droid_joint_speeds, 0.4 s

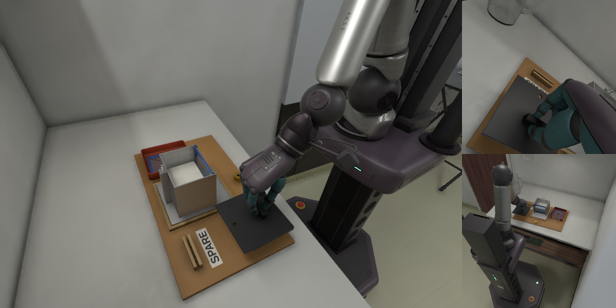R joints 18 14 34 134 -98 17 108, 433 71 833, -1 0 -100, 100 -5 -1, 1, tips 15 35 124, 16 58 126, 7 45 62, -10 42 56, -22 42 51. Torso joints 574. Camera 658 313 1240, -40 -66 -63, -87 50 3

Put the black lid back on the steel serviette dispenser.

[0.37, -0.43, 0.30, -0.16, 2.11, 0.09, -2.04, 1.00, 0.000, 0.000, 0.000, 0.000, 0.000, 0.000, 0.000, 0.000, 0.000, 0.000, 0.000, 0.000, 0.000, 0.000, 0.000, 0.000]
